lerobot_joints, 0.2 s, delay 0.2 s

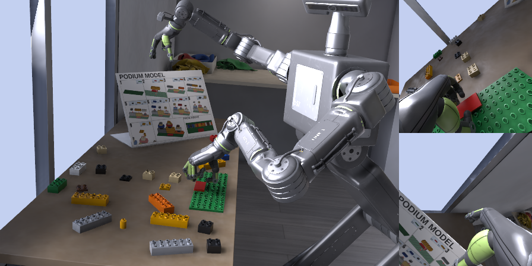R joints 118 82 -90 74 57 -92 42, 411 -681 1064, -1 -1 -100, 50 -86 0, 96, tips 15 -13 123, 24 106 124, 6 106 125, -10 40 67, -21 39 60. L joints 53 18 -80 115 22 -87 67, 392 -49 762, 0 -1 -100, -93 36 0, 17, tips 17 -24 106, 17 -69 108, 6 -44 74, -10 -41 66, -21 -39 59. Torso joints 336. Base. Camera 763 1215 1293, -26 -93 -27, -97 25 6
{"right_j1.pos": 118.3, "right_j2.pos": 82.4, "right_j3.pos": -89.5, "right_j4.pos": 73.9, "right_j5.pos": 57.2, "right_j6.pos": -92.4, "right_j7.pos": 42.2, "right_grip.pos": 100, "right_thumb_x.pos": 14.8, "right_thumb_y.pos": -12.6, "right_thumb_z.pos": 122.9, "right_index_x.pos": 23.7, "right_index_y.pos": 105.6, "right_index_z.pos": 124.3, "right_middle_x.pos": 5.8, "right_middle_y.pos": 105.8, "right_middle_z.pos": 125.4, "right_ring_x.pos": -9.7, "right_ring_y.pos": 40.3, "right_ring_z.pos": 66.6, "right_little_x.pos": -21.3, "right_little_y.pos": 39.0, "right_little_z.pos": 59.5, "left_j1.pos": 52.7, "left_j2.pos": 17.6, "left_j3.pos": -80.4, "left_j4.pos": 115.1, "left_j5.pos": 21.8, "left_j6.pos": -86.9, "left_j7.pos": 67.4, "left_grip.pos": 18, "left_thumb_x.pos": 16.6, "left_thumb_y.pos": -23.8, "left_thumb_z.pos": 106.3, "left_index_x.pos": 16.9, "left_index_y.pos": -68.7, "left_index_z.pos": 108.1, "left_middle_x.pos": 6.3, "left_middle_y.pos": -43.8, "left_middle_z.pos": 73.7, "left_ring_x.pos": -10.1, "left_ring_y.pos": -40.6, "left_ring_z.pos": 66.0, "left_little_x.pos": -21.3, "left_little_y.pos": -39.2, "left_little_z.pos": 59.0, "t1.pos": 336.0, "forward.pos": 0.0, "left.pos": 0.0, "turn_left.pos": 0.0}

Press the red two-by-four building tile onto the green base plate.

{"right_j1.pos": 118.3, "right_j2.pos": 82.4, "right_j3.pos": -89.5, "right_j4.pos": 73.9, "right_j5.pos": 57.2, "right_j6.pos": -92.4, "right_j7.pos": 42.2, "right_grip.pos": 99, "right_thumb_x.pos": 14.9, "right_thumb_y.pos": -12.6, "right_thumb_z.pos": 123.0, "right_index_x.pos": 23.6, "right_index_y.pos": 105.9, "right_index_z.pos": 124.3, "right_middle_x.pos": 5.8, "right_middle_y.pos": 106.1, "right_middle_z.pos": 125.4, "right_ring_x.pos": -9.8, "right_ring_y.pos": 40.2, "right_ring_z.pos": 66.4, "right_little_x.pos": -21.1, "right_little_y.pos": 39.3, "right_little_z.pos": 59.6, "left_j1.pos": 52.4, "left_j2.pos": 17.6, "left_j3.pos": -80.6, "left_j4.pos": 114.8, "left_j5.pos": 21.5, "left_j6.pos": -86.6, "left_j7.pos": 67.4, "left_grip.pos": 11, "left_thumb_x.pos": 17.3, "left_thumb_y.pos": -28.5, "left_thumb_z.pos": 106.4, "left_index_x.pos": 17.6, "left_index_y.pos": -60.6, "left_index_z.pos": 108.0, "left_middle_x.pos": 6.3, "left_middle_y.pos": -43.9, "left_middle_z.pos": 74.0, "left_ring_x.pos": -10.1, "left_ring_y.pos": -40.6, "left_ring_z.pos": 66.4, "left_little_x.pos": -20.9, "left_little_y.pos": -39.3, "left_little_z.pos": 59.2, "t1.pos": 336.0, "forward.pos": 0.0, "left.pos": 0.1, "turn_left.pos": 0.0}
